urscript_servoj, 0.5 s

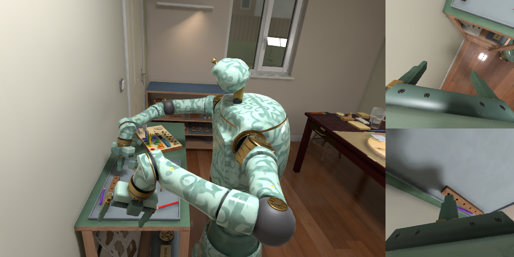R joints 87 29 -88 82 -123 80 -22, 588 -103 68, 18 24 -95, -80 60 0, 0. L joints 122 80 -106 118 110 -85 -18, 486 372 220, 42 -9 -90, -90 -16 -41, 105. Torso joints 298. Base. Camera 367 873 735, -11 -90 -41, -99 10 6
servoj([1.5172, 0.4993, -1.5374, 1.4294, -2.1452, 1.3927, -0.3869]) # right
rq_move(255) # right
servoj([2.1336, 1.3960, -1.8458, 2.0653, 1.9187, -1.4847, -0.3095]) # left
rq_move(11) # left
set_torso([0.298])
set_base([0.000, 0.000, 0.0000])

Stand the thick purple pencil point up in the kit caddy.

servoj([1.3355, 0.3230, -1.3847, 1.2903, -2.2373, 0.9953, -0.2244]) # right
